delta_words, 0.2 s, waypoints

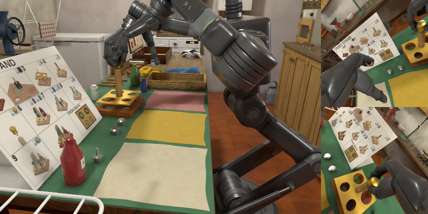R -170 202 989, -2 100 -5, -90 -4 -44, 13, tips 17 29 125, 26 57 126, 7 57 125, -10 43 56, -22 42 51. L -70 149 769, 0 100 0, 100 0 3, 96, tips 15 12 123, 21 -106 124, 4 -106 125, -13 -107 122, -28 -104 102. Base. Camera 385, 0 36 93, 100 0 0

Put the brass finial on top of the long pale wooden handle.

R right 1 down 9 tipaway 0 close 12t507530489i492476489m499492496r499500500l501499500 L right 0 tipaway 0 B500500500
